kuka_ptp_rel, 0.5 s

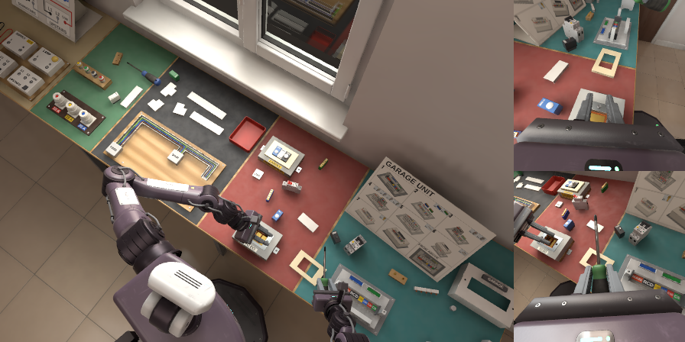R joints 70 82 -94 130 -32 -7 -98, 421 -166 170, 39 53 -75, 73 -68 -10, 26. L joints 11 62 -48 120 -30 -11 -137, 392 79 85, 33 -67 -66, -90 -43 -1, 24. Torso joints 807. Base. Camera 146 -132 1508, 26 28 -92, 75 -66 1

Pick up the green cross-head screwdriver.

R: PTP_REL {A1 5.25, A2 -19.84, A3 7.60, A4 -7.47, A5 -21.71, A6 -0.82, A7 55.66}
R: GRIP(0.0)
L: PTP_REL {A1 27.67, A2 -14.14, A3 1.80, A4 -0.09, A5 -41.58, A6 -17.75, A7 45.82}
L: GRIP(44.8)
